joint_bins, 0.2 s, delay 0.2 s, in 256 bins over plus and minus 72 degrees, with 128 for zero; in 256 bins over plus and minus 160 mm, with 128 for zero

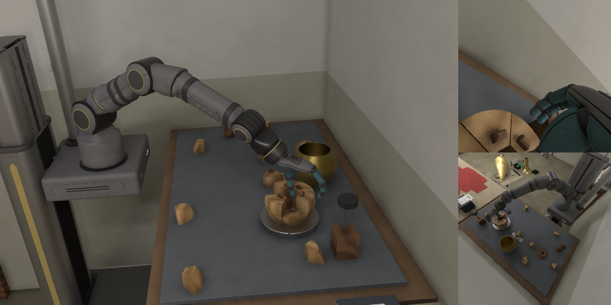R joints 32 51 -4 61 25 23 -27, 625 -339 108, 16 -7 -98, 89 -42 17, 54, tips 12 6 105, 18 73 106, 3 73 105. Torso joints 460. Base. Camera 419 -1230 694, 2 89 -46, 100 -6 -5

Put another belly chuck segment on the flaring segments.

118 122 119 137 126 127 142 175 128 128 128 128 128 128 128 128 128 128 128 128 128
